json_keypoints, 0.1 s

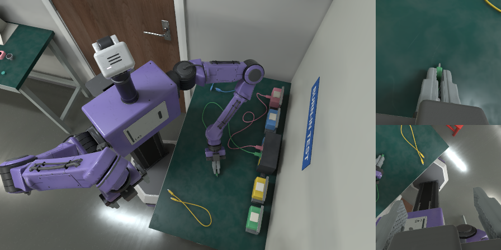R 377 -195 629, 0 0 -100, 0 -100 0, 94. L 384 163 25, 57 -40 -72, -57 -82 0, 7. Base. Camera 625 -149 1381, -35 25 -90, 65 76 -5
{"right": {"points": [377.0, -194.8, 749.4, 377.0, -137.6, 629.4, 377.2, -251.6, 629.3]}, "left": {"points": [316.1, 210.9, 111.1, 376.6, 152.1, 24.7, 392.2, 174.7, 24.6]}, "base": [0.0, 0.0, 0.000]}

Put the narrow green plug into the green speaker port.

{"right": {"points": [376.7, -194.8, 749.4, 376.8, -137.7, 629.5, 377.0, -251.7, 629.4]}, "left": {"points": [321.2, 209.9, 133.8, 394.9, 152.4, 57.9, 403.6, 170.3, 55.4]}}
